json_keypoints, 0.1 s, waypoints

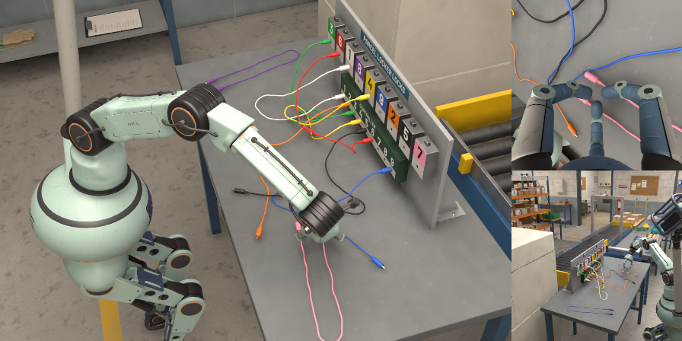R 440 -365 890, 19 53 -82, -28 -78 -57, 16, tips 0 -16 132, 14 8 133, -14 8 132. Base. Camera 71 -1322 2088, 16 70 -70, 96 -28 -6
{"arm": {"points": [417.0, -429.2, 989.1, 445.2, -351.3, 900.4, 435.2, -379.4, 880.0], "thumb": [0.0, -15.8, 132.3], "index": [13.7, 8.0, 132.6], "middle": [-14.3, 8.2, 132.1]}, "base": [0.0, 0.0, 0.000]}

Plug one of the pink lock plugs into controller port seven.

{"arm": {"points": [424.5, -413.7, 973.8, 453.1, -335.6, 885.3, 442.7, -364.4, 864.4], "thumb": [0.0, -16.3, 132.6], "index": [14.2, 7.6, 132.9], "middle": [-14.1, 7.9, 132.3]}, "base": [0.5, 0.0, 0.000]}
